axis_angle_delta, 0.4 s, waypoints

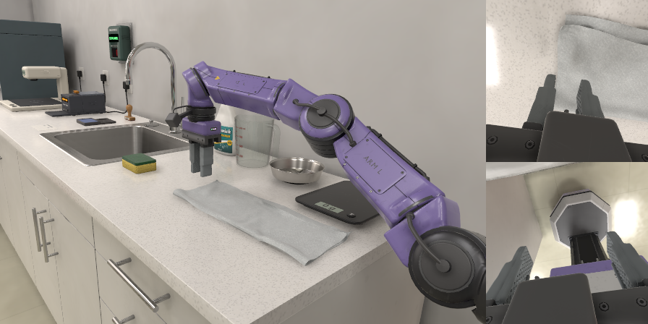R 353 63 1061, 0 0 -100, 0 -100 0, 94. L 72 826 965, 0 0 -100, 0 -100 0, 29. Camera -431 117 1238, 64 71 -28, 75 -66 3

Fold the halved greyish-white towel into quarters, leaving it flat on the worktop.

right position: 0.0 0.0 0.0
left position: -0.1 0.0 -4.2; rotation: -1.00 -0.05 0.00 1.8
